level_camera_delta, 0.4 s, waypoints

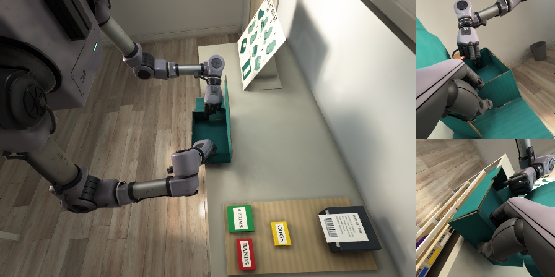R -56 724 377, 35 94 0, 0 0 100, 9, tips 15 37 124, 22 61 124, 5 61 124, -12 41 61, -27 38 58. L -63 727 603, -19 94 -30, -2 30 95, 0, tips 15 -44 123, 21 -56 126, 5 -44 63, -12 -43 56, -28 -41 51. Base. Camera 1559, -7 83 55, 100 8 0

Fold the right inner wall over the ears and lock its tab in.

R497501499501501501491t503518493i500496498m500494497r500501497l500500497 L498502501500500501500t503480491i498523489r500500500l500500501
